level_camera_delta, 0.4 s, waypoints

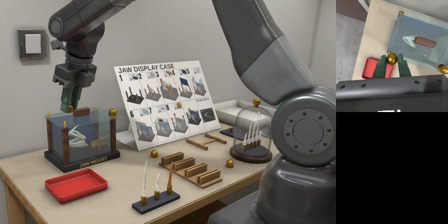R -261 244 880, -26 96 14, 45 -1 89, 24. Base. Camera 436, 1 27 96, 100 -4 0

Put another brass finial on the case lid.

R490519498499500500492
